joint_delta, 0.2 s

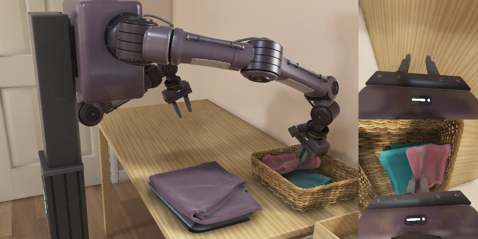R joints 83 30 -112 47 -56 32 -65, 624 -240 92, 2 37 -93, 0 93 37, 10. L joints -15 -8 9 129 -14 -92 -89, 425 246 145, 37 0 -93, -93 0 -37, 41. Torso joints 788. Base. Camera -216 -1092 623, 40 86 -33, 91 -42 1

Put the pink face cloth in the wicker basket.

R492495486471506516484497 B500500500
